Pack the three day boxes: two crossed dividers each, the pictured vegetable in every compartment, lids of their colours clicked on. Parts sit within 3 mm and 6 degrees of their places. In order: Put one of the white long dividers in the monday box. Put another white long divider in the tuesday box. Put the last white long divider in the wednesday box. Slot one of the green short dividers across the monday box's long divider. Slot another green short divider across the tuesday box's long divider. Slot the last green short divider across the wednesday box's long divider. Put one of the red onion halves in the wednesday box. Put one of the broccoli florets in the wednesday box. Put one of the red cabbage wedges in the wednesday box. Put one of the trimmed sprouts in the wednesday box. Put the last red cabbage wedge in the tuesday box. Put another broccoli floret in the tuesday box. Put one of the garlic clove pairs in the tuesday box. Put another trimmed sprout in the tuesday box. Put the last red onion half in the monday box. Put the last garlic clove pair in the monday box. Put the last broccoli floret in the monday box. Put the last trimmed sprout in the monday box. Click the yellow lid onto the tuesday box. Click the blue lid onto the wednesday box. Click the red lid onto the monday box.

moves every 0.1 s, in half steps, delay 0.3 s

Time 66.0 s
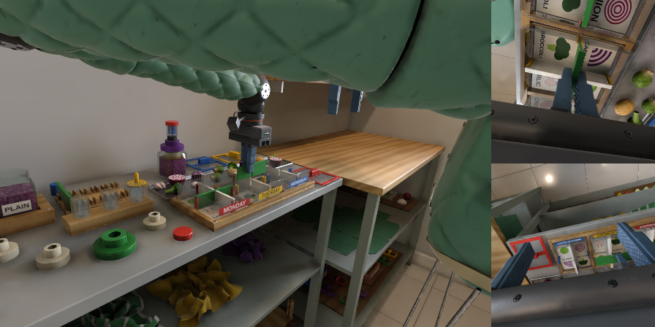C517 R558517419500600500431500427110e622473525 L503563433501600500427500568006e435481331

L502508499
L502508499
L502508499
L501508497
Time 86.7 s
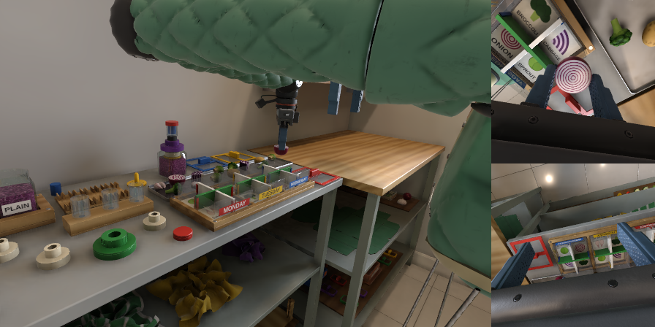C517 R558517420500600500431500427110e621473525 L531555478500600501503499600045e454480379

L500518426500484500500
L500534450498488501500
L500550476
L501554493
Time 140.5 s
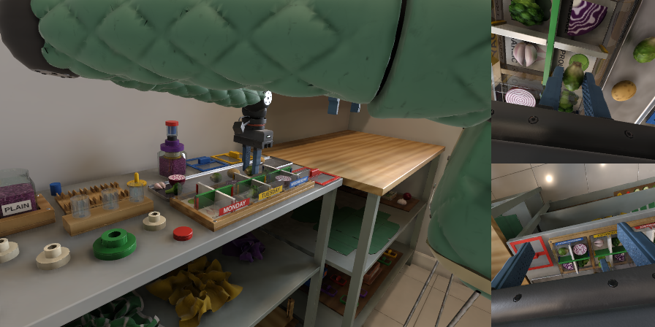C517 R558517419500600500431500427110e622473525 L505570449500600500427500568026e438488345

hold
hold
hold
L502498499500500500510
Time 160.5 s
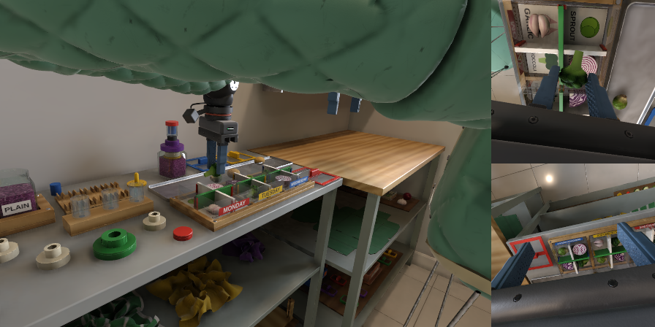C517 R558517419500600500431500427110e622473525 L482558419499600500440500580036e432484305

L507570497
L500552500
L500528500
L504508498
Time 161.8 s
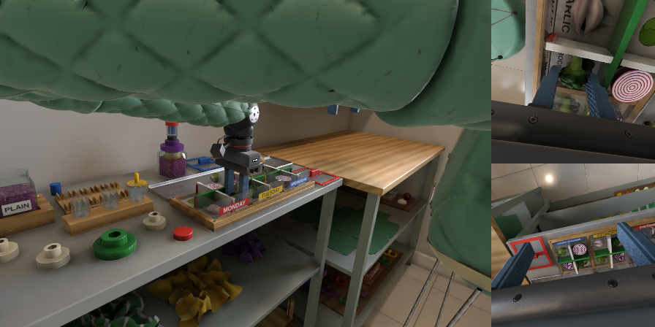C517 R558517419500600500431500427110e622473525 L496575414500600500428500569036e432493308

hold
L502460499
L502428504
Re505508502 L493430525500502500500e502464519
L486454548500506500500
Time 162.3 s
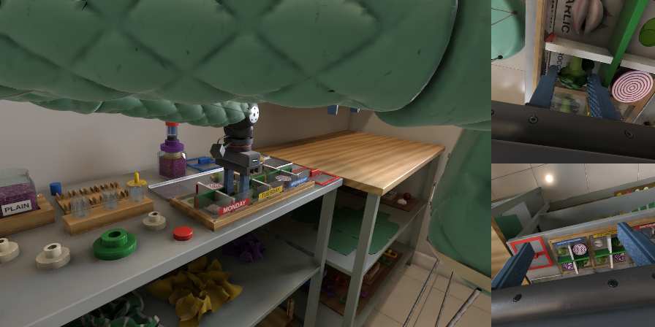C517 R558517419500600500431500427110e622473525 L496575414500600500428500569040e432493308

L477474571500510500500
L470488590500512500500
L468498595500512500500
L469498592501512502500e510502577
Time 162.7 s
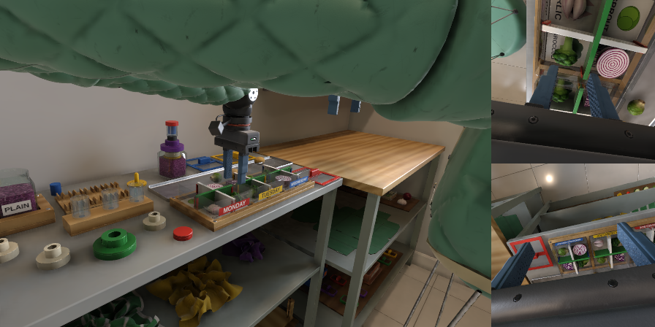C517 R558517419500600500431500427110e622473525 L494562419500600500429500570040e432486311

L469500592501512502500e512500578
L471504587501510502500e514508577
L476516574501510502500e513518564
L481524556503508501500
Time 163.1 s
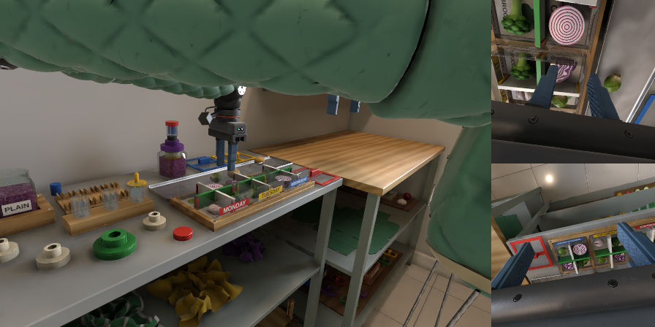C517 R558517420501600500431500427110e622473525 L487561436501600500435501576040e434486326

L488528533502506499500
L495520513
L499514503
L501504497501500502500
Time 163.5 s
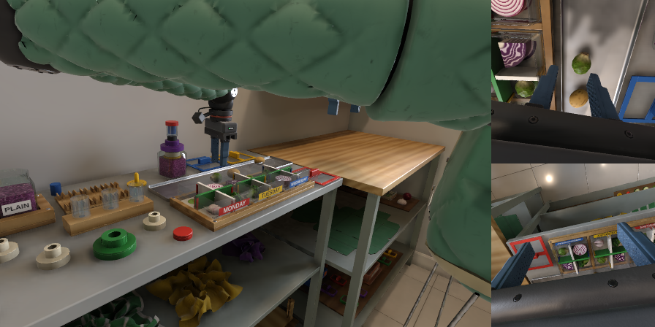C517 R558517419500600500431500427110e622474525 L481565455500600500442501581040e436488339

hold
hold
hold
hold
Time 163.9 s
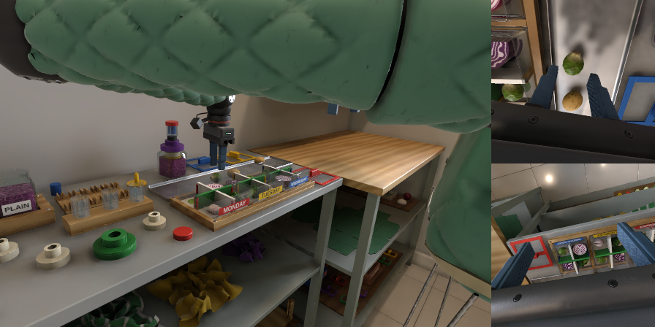C517 R558517419500600500431500427110e622473525 L480568458500600500443500582040e437490341

hold
L500498496
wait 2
L502496499
hold
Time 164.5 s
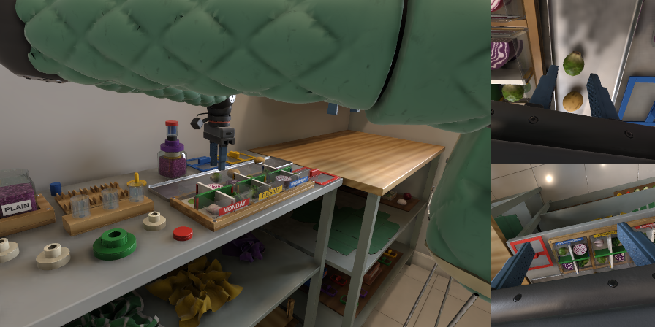C517 R558517419500600500431500427110e622474525 L480568457500600500443500582040e437490341

L502510499500500500504
L499532498500498500500
L499542498500496500500
L500536500
L502524499
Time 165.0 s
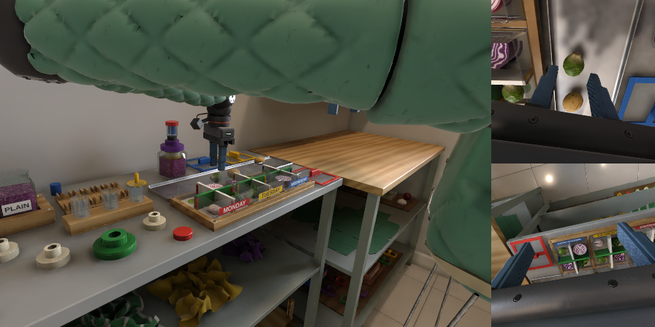C517 R558517419500600500431500427110e622474525 L480569457500600500443500582040e437490341

L501508497
hold
hold
hold
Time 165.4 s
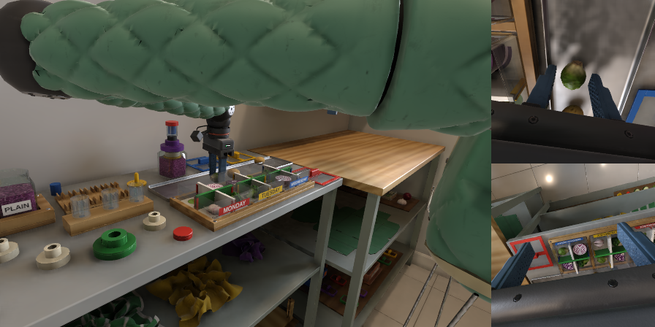C517 R558517419500600500431500427110e622474525 L480578457500600500441500581044e437495342

L502498499500500500481
hold
hold
hold
hold
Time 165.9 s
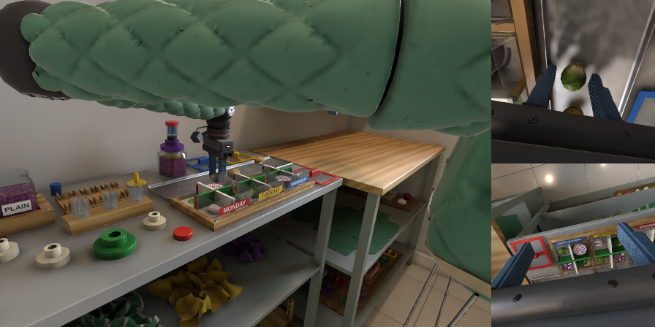C517 R558517419500600500431500427110e622474525 L480578457500600500441500581044e437495342

hold
L499484498
L499464498e501484508
L500440491500498500500
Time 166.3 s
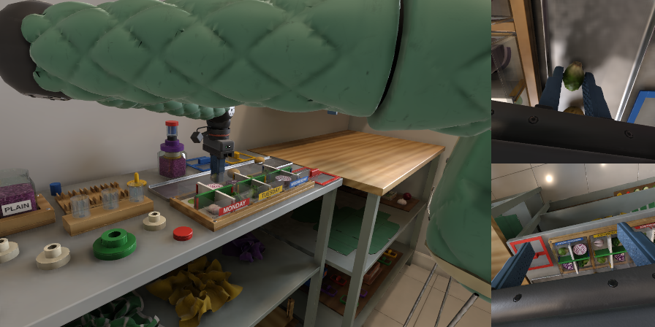C517 R558517419500600500431500427110e622474525 L480578457500600500441500581026e437495342

L499418478500494500500
L493418455500490500500
L486446423500490500500e486480434
L483470401500490500500e484486409
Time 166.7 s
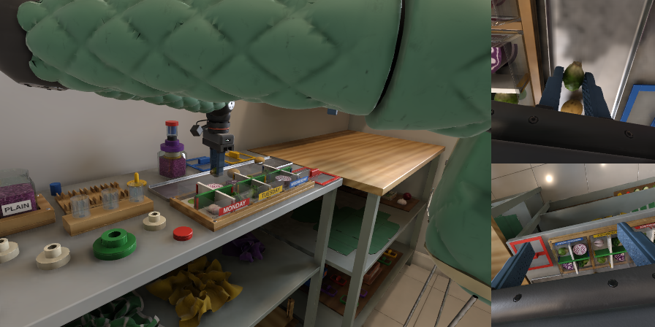C517 R558517419500600500431500427110e622474525 L480573457500600500441500581026e437491340

L482490394500488500500e488500407
L482500394499488498500e490512404
L479496393499488498500e495502399
L483508401498490501500
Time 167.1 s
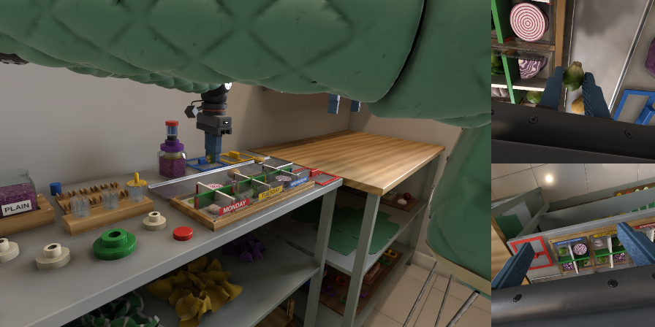C517 R558517419500600500431500427110e622473525 L477558442500600500435499576026e434484325

L490518422498492501500
L493536449500494500500
L498562477
L501566497
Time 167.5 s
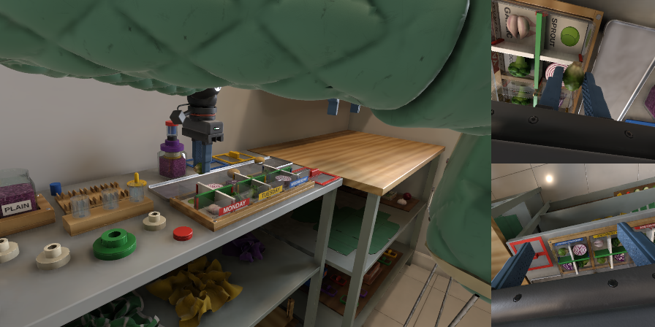C517 R558517419501600500431500427110e622474525 L473559422500600500429500571026e432485302

L503554503498500501500e498524521
L503528501
hold
L504498498
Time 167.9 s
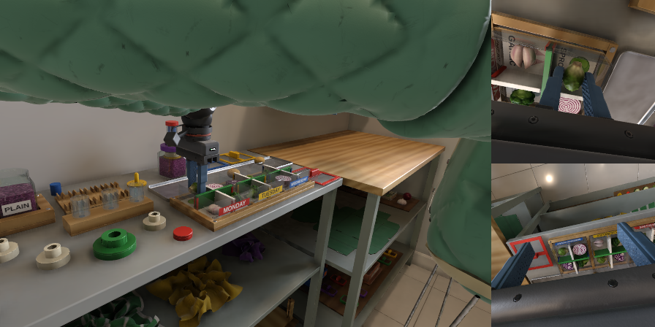C517 R558517419500600500431500427110e622474525 L471571413500600500427500568026e433492295

hold
hold
hold
hold
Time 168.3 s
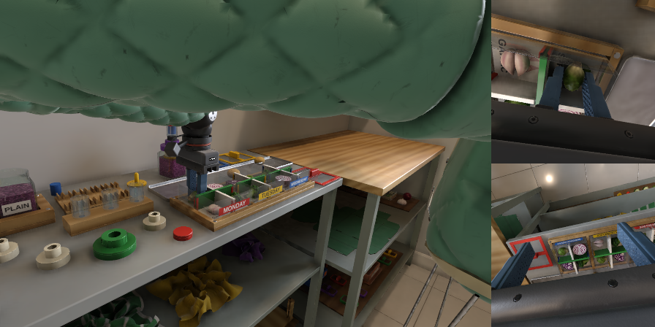C517 R558517419500600500431500427110e622474525 L471575413500600500427500568026e433493296

L503496503
hold
hold
hold
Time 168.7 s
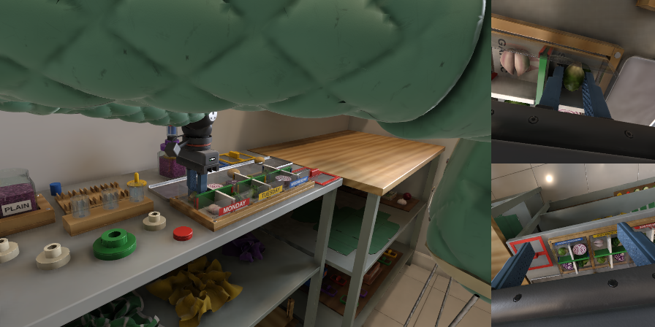C517 R558517419500600500431500427110e622474525 L471575413500600500427500568026e432493296

L504496498500500500510
hold
hold
hold
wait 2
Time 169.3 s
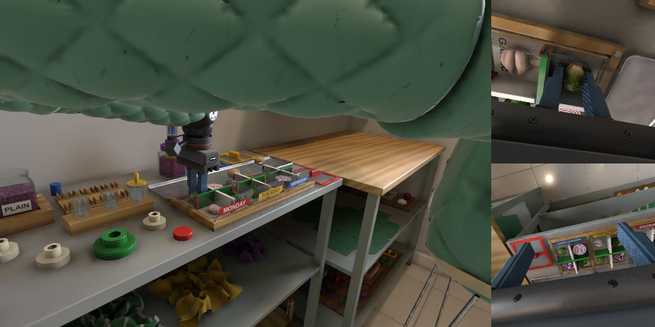C517 R558517419500600500431500427110e622474525 L472575413500600500427500568035e432493297

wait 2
L503484501
L503470501
L503454501
L504446505500498500500
L508448527500488500500
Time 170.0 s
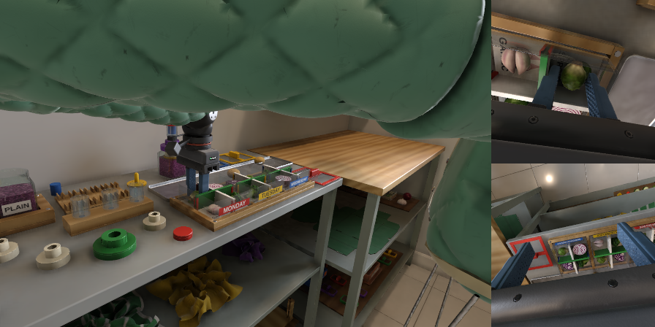C517 R558517419500600500431500427110e622474525 L471574413500600500427500568036e432492297

L512456556500478500500e498480564
L515472583500470500500e499486592
L517488598500464500500e503498610
L519496603500460500500e507508615
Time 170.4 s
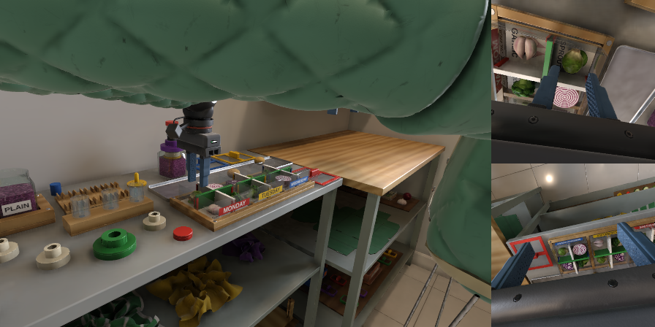C517 R558517419500600500431500427110e622474525 L472564416500600500424500565036e432489298

L521496602501460502500e512506613
L521500598501462502500e515510609
L520494600501462502500e520508609
L518494601501462502500e524506605
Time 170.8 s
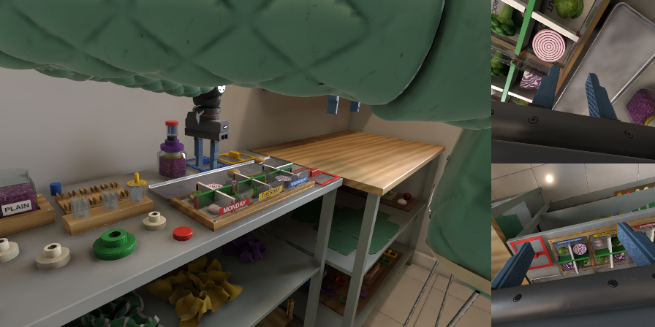C517 R558517420500600500431500427110e622473525 L475561436501600500410501544036e433486318

L519504599500460500500e527516602
L517496598502462499500e531514600
L517494598503462501500e535510600
L519502599501462502500e542514602
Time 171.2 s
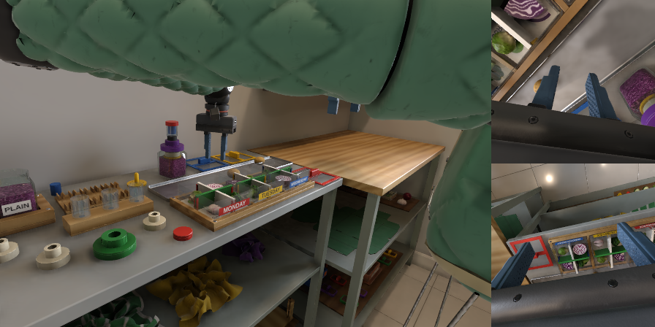C517 R558517419500600500431500427110e622474525 L478561455500600499402500519036e437486341

L517500599501462502500e545512598
L516496602503460501500e549512596
L516494600503462501500
L517500598503462501500
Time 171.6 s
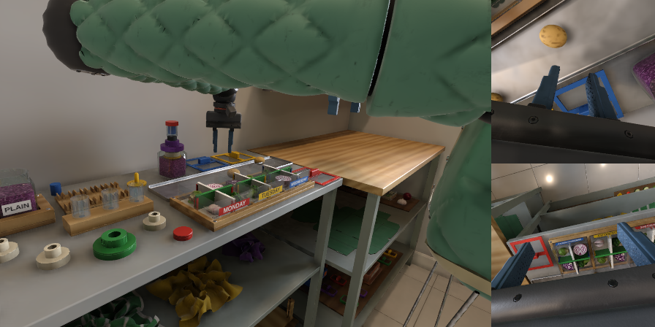C517 R558517419501600500431500427110e622474525 L482561477500600499400500490036e444487361

L516498596503462501500
L517500598500462500500e573518597
L517504598500462500500e581520600
L514510588503464501500e578526588
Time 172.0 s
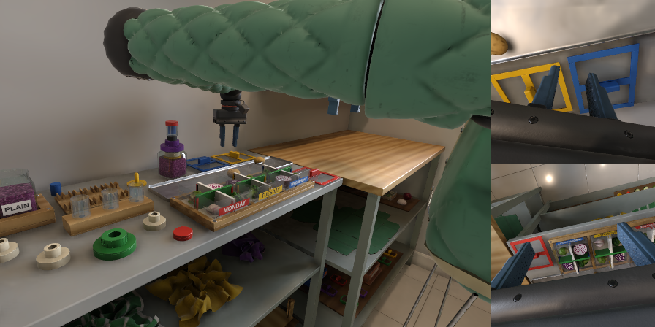C517 R558517420500600500431500427110e622474525 L486561502500600499409500458036e455489381

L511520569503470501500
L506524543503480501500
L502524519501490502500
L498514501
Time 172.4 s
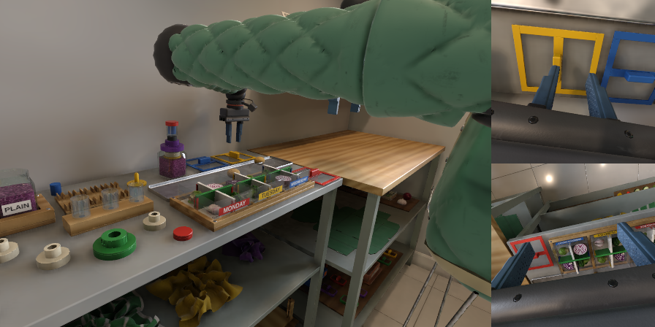C517 R558517420500600500431500427110e622473525 L489562522501600499423500437036e470491399

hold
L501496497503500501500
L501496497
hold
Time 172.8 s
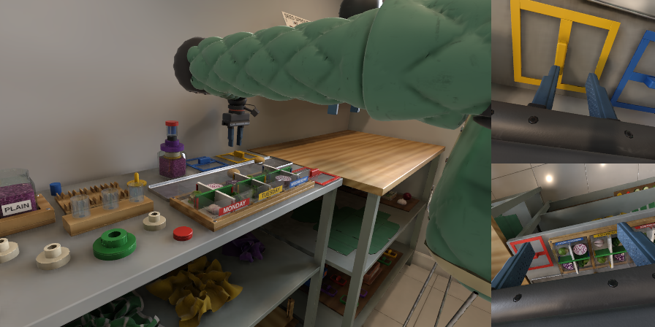C517 R558517420500600500431500427110e621473525 L491568530500600499432499427036e476495405

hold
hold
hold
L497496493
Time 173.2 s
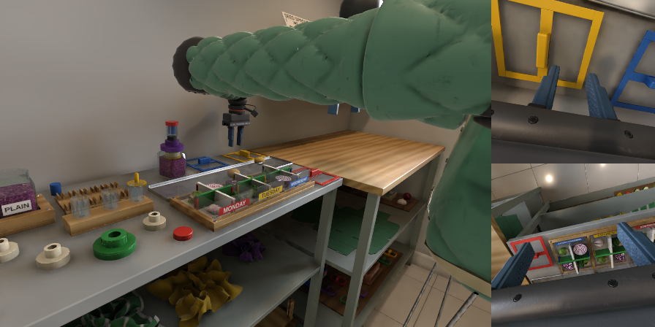C517 R558517420500600500431500427110e621473525 L491567531500600500432500427036e475495405

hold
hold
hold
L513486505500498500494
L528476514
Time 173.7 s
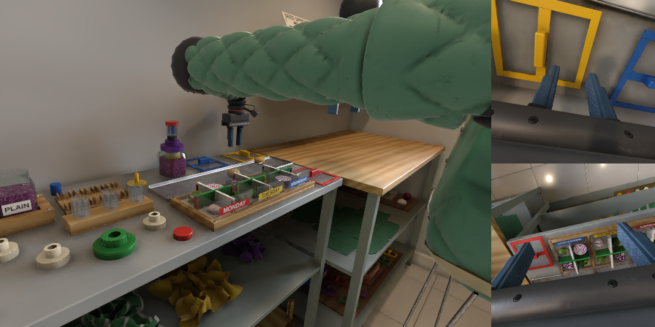C517 R558517420500600500431500427110e621473525 L490567530500600500432500427036e475495404

L542482525500498500500
L546498530e557514549
L538510522500498500500e551516541
L520512511
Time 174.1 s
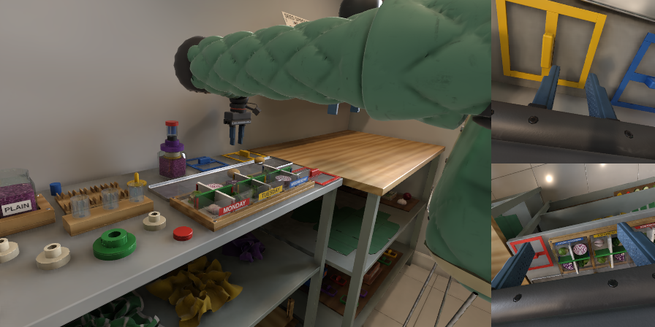C517 R558517420500600500431500427110e621473525 L493565532500600500432500426030e477494406

L507506501
hold
hold
hold
